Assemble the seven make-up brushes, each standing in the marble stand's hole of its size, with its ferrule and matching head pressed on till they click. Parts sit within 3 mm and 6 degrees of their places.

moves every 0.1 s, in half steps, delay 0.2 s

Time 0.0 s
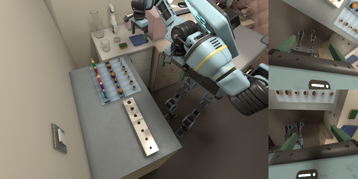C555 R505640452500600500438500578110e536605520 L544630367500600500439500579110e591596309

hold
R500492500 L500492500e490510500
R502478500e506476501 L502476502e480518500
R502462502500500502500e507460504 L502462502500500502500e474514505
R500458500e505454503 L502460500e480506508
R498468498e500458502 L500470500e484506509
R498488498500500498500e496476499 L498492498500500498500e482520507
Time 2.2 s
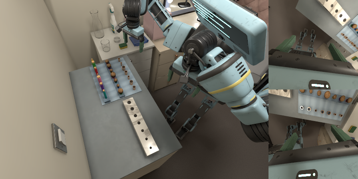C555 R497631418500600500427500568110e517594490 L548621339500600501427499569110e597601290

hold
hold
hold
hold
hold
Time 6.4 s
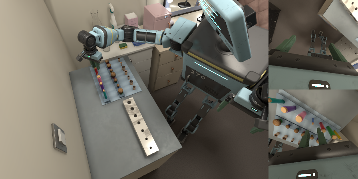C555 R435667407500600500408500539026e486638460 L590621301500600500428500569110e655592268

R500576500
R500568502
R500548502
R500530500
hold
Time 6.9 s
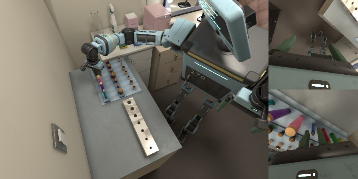C555 R435686407500600500408500539026e487643462 L590621301500600500428500569110e655592268

R500504500
hold
R500500500500500500474
hold
hold
hold
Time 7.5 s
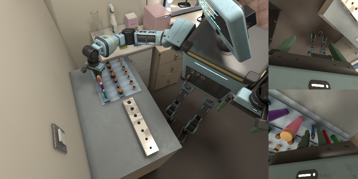C555 R435688407500600500408500539017e488644462 L590621301500600500428500569110e655592268

hold
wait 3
R500478500
R500454500
R506424499
R516408498
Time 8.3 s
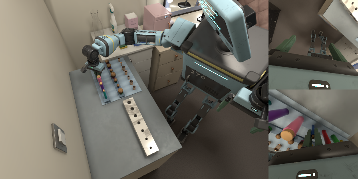C555 R435687406500600500408500539010e488643462 L590621301500600500428500569110e655592268

R534420499
R553448495
R567478474e505488515
R573496451e500492502
R572506427e492500481
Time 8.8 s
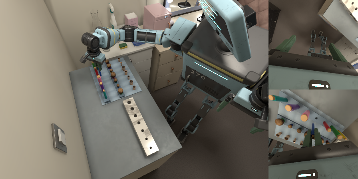C555 R442667406499600500408499539010e487639463 L590621301500600500428500569110e655592268

R567510412e484502460
R564510406e479498446
R560508403e480498440
R558508403e480490434
R558508403e483488428
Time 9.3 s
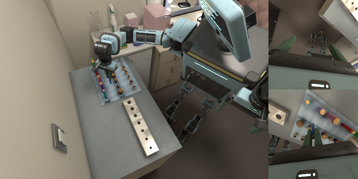C555 R461668386499600500408499539010e484638456 L590621301500600500428500569110e655592268

R558508403e486490422
R558508403e490494419
R558508403e494488415
R558506403e499482413 L500500500
R556508405e505492410
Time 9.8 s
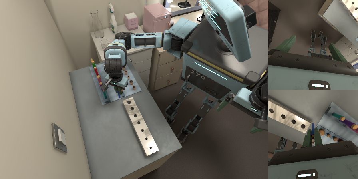C555 R477670360500600501408499539010e480635435 L590621301500600500428500569110e655592268

R556508405e511500405
R558508403e520502403
R560508403e526502402
R558506403e534500403
R558510403e540500405
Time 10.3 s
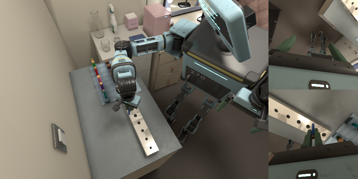C555 R493672334500600501408499539010e482633409 L590621301500600500428500569110e655592268

R558506403e547496408
R558508405e555496407
R556506405e561490414
R555510411
R543506428
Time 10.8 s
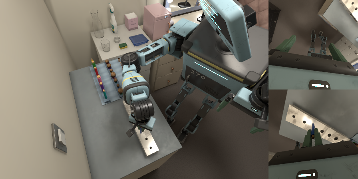C555 R510674307500600501408500539010e494632382 L590621301500600500428500569110e655592268

R529502451
R513502475
R503500494
hold
hold
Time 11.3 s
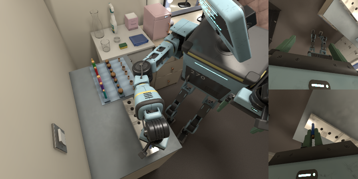C555 R520675291500600500408500539010e508631367 L590621301500600500428500569110e655592268

R505506507
R509512511
R505512509
R502510504
R500516500
